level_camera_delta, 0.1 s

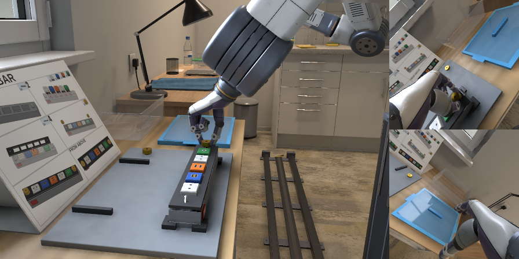R 133 132 1226, 0 100 0, -99 0 14, 96, tips 15 -12 123, 21 106 124, 4 106 125, -13 107 122, -28 104 102. L 32 292 888, 0 100 -2, 87 -1 -48, 10, tips 12 -29 124, 18 -63 125, 7 -44 70, -10 -41 62, -21 -40 56. Base. Camera 368, 0 28 96, 100 0 0

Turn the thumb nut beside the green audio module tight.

R500500500 L500500500500500500490t497481496i504516495m500500499r500500500l500500500 B500500500
